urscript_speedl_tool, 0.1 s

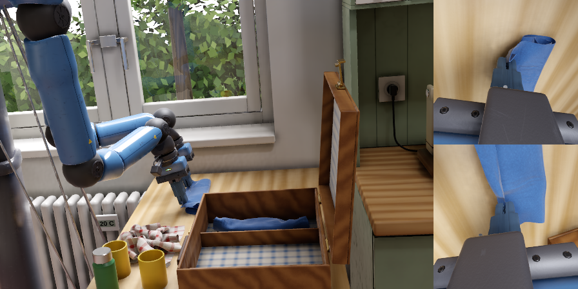R -163 622 1559, 24 97 -2, 97 -24 -11, 2. L -157 632 1730, 24 97 -2, 97 -24 -11, 2. Base. Camera 659, -3 28 96, 100 10 0

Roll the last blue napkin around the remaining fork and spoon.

speedl(in_tool([0.000, 0.000, 0.000, 0.00, 0.00, 0.00]), a=5) # right
rq_move(255) # right
speedl(in_tool([0.000, 0.000, 0.000, 0.00, 0.00, 0.00]), a=5) # left
rq_move(246) # left
set_base([0.000, 0.000, 0.00])
